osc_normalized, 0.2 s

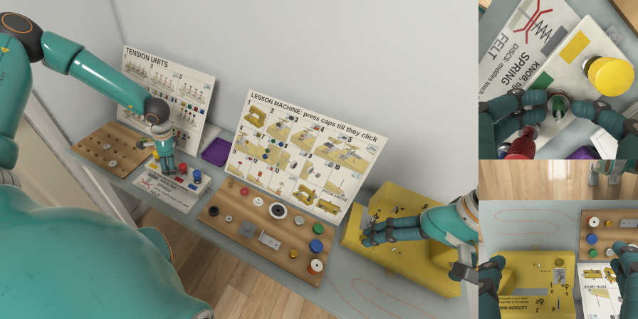R 355 -467 245, 0 0 -100, 0 100 0, 126, tips 0 -75 146, 12 74 147, -12 74 147. L 440 178 29, 0 0 -100, 80 60 0, 26, tips 0 23 129, 12 -20 130, -12 -21 131. Base. Camera 78 -225 656, 61 25 -75, 44 -90 6

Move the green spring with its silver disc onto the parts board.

[0.000, 0.000, 0.000, 0.000, 0.000, 0.000, -1.00, 0.000, 0.000, 0.000, 0.000, 0.000, 0.000, 0.000, 0.000, 0.000, 0.000, 0.000, 0.000, 0.000, 0.000, 0.000, 0.70, 0.000, -0.010, 0.001, 0.000, 0.027, 0.000, 0.000, 0.027, 0.000, 0.000, 0.000, 0.000]
